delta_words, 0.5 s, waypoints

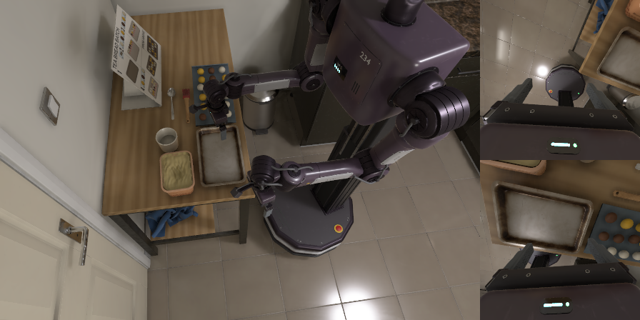R -84 1062 752, 0 100 0, -40 0 92, 110. L 70 993 407, 0 100 0, -40 0 92, 110. Base. Camera 2014, 1 87 49, 100 -1 0

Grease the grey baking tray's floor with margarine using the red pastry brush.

R right 0 tipaway 0 L right 0 tipaway 0 B495409603
